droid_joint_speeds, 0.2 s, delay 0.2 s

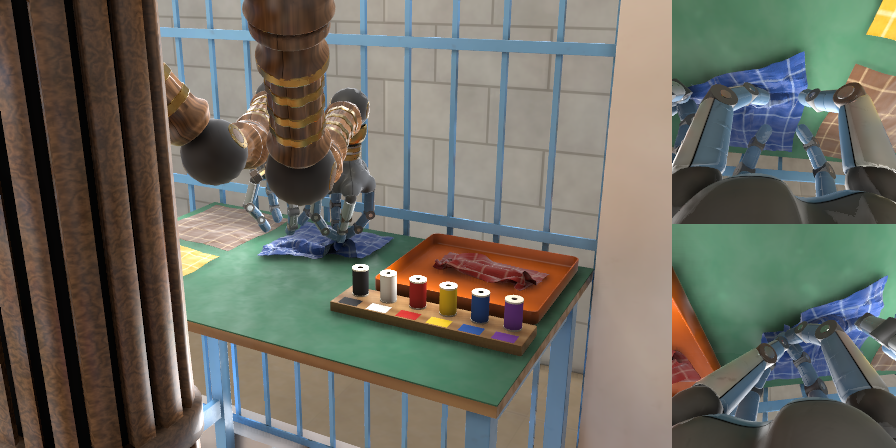R joints -36 30 18 69 -3 -95 -26, 697 77 41, 2 11 -99, 70 71 9, 0, tips 0 0 179, 14 1 172, 2 13 175, -13 2 171. L joints -47 36 72 86 -33 -94 -61, 698 229 47, 5 0 -100, -81 58 -4, 64, tips 0 41 179, 41 0 179, 0 -42 179, -41 0 179. Torso joints 515. Base. Camera -643 -750 618, 80 50 -33, 52 -85 -2

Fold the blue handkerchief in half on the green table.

[0.00, -0.01, 0.02, 0.00, 0.06, -0.02, -0.03, 1.00, 0.000, 0.000, 0.000, 0.000, 0.000, 0.000, 0.000, 0.000, 0.000, 0.000, 0.000, 0.000, -0.06, -0.02, 0.06, 0.04, 0.00, -0.02, 0.14, 0.68, 0.000, 0.000, 0.000, 0.000, 0.000, 0.000, 0.000, 0.000, 0.000, 0.000, 0.000, 0.000, 0.000, 0.000, 0.000, 0.00]
